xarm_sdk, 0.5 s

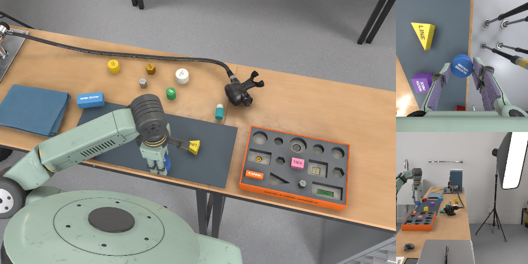R 452 59 72, 0 0 -100, -100 1 0, 46. Camera 88 -147 1000, 45 12 -89, 22 -98 -2
arm.set_servo_cartesian([451.8, 59.4, 71.8, 179.9, 0.0, -90.4])
arm.set_gripper_position(327)

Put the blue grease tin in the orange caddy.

arm.set_servo_cartesian([455.6, 49.5, 84.2, 179.8, 0.1, -87.9])
arm.set_gripper_position(272)
